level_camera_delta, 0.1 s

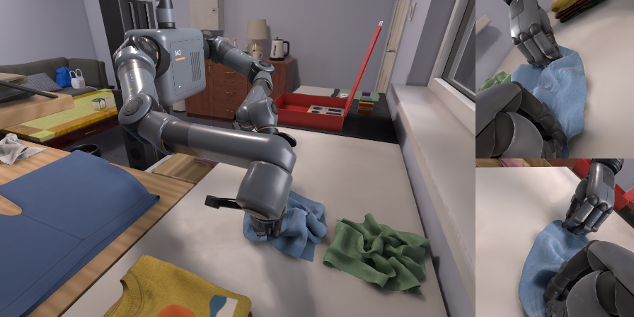R 54 422 436, 1 100 3, 29 -3 96, 0, tips 17 45 120, 24 57 124, 6 57 123, -13 53 121. L 83 424 631, 0 100 -7, -20 6 98, 0, tips 17 -49 119, 24 -56 123, 6 -58 123, -13 -56 121. Base. Camera 1199, 0 47 88, 100 0 0

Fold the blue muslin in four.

R499504499500500501500t505526486i498482492m500490496r500500500 L500504500501500500500t504479488i499516493m500509496r500502500 B500500500
